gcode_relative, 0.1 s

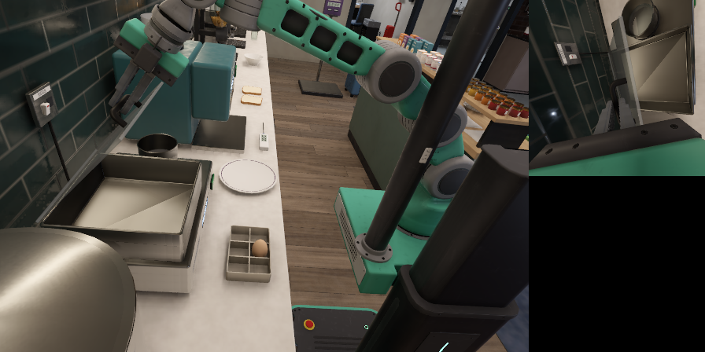R 5 723 1279, -4 56 -83, -1 -83 -56, 12. Camera -563 489 1539, 81 -8 -57, -2 -99 12

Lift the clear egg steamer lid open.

G91 G1 X0.4 Y3.3 Z2.5 A0.0 B0.0 C0.0 S9.1
